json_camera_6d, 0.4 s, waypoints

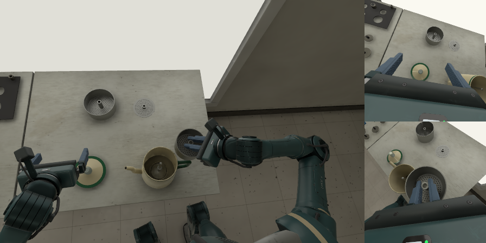R 26 69 694, -68 -2 74, 43 -82 38, 16. L -329 94 595, -21 -35 91, 98 -10 19, 110. Base. Camera 899, 14 -37 -92
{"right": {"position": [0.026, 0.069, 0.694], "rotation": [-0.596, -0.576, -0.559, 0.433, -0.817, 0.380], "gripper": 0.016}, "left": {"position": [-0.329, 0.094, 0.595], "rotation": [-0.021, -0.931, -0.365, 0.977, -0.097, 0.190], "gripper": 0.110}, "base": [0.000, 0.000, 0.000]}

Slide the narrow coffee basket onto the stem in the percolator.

{"right": {"position": [-0.060, 0.114, 0.669], "rotation": [-0.600, -0.582, -0.549, 0.428, -0.813, 0.394], "gripper": 0.000}, "left": {"position": [-0.329, 0.094, 0.595], "rotation": [-0.021, -0.931, -0.365, 0.977, -0.097, 0.190], "gripper": 0.110}, "base": [0.000, 0.000, 0.000]}
